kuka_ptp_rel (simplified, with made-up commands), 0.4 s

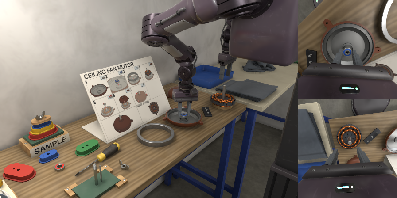R joints 97 79 -124 115 -65 -10 124, 360 -362 166, 1 0 -100, 0 100 0, 61. L joints 68 -3 -113 70 -62 -13 128, 391 -61 40, 0 0 -100, 59 81 0, 31. Torso joints 923. Base. Camera -215 796 577, 64 -65 -41, -71 -70 1

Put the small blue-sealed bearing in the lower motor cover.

L: PTP_REL {A1 -0.20, A2 -0.02, A3 -0.13, A4 -0.29, A5 0.23, A6 -0.01, A7 -0.23}
L: GRIP(0.0)
